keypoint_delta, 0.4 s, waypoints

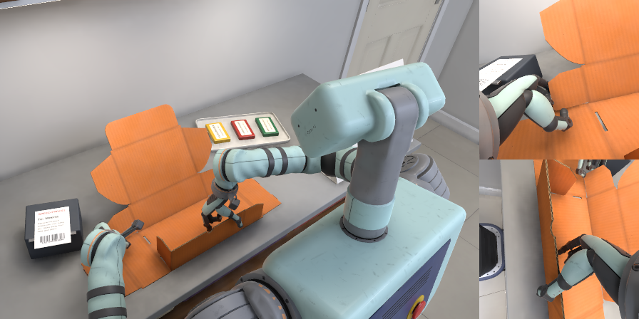R 46 836 735, 48 87 -8, -86 48 14, 50, tips 14 -7 102, 15 75 107, 6 37 62. L -209 852 690, 36 82 45, 80 -1 -60, 14, tips 14 -21 91, 14 -59 92, 5 -37 62. Base. Camera 1669, 7 63 77, 99 -10 0

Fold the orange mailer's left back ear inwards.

R500505500499500501508498499t500501500i499500500m500500500 L515490492526484496541483499t500500500i500502499m501500500 B500500500
